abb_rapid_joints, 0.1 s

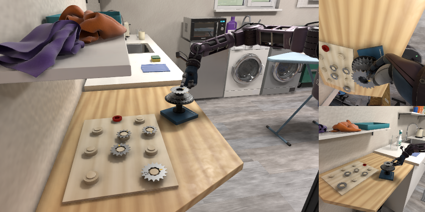R joints 87 68 -103 83 -44 54 -77, 527 -256 1006, 32 93 -14, -4 -14 -99, 0, tips 13 35 104, 19 43 105, 6 43 104, -9 36 47, -18 35 43. Torso joints 706. Base. Camera 554 612 1335, 7 -90 -44, -100 -8 0
MoveAbsJ [87.2,67.9,-103.5,82.9,-43.9,54.5,-76.9], vmax, fine, tool0;
g_MoveTo 0.0;
Set_thumb [12.8,34.7,103.7];
Set_index [19.5,42.6,104.7];
Set_middle [5.6,42.8,103.8];
Set_ring [-8.7,36.1,47.3];
Set_little [-18.2,35.0,43.2];
Set_torso [705.6];
Set_base [0.0,0.0,0.0];

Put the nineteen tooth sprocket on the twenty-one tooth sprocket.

MoveAbsJ [87.2,67.7,-103.5,82.9,-43.9,54.4,-76.8], vmax, fine, tool0;
Set_thumb [19.4,70.8,78.6];
Set_index [14.8,23.9,94.3];
Set_middle [3.4,28.6,95.4];
Set_ring [-9.0,35.5,46.7];
Set_little [-17.7,34.2,43.8];
Set_base [-0.1,0.1,0.0];
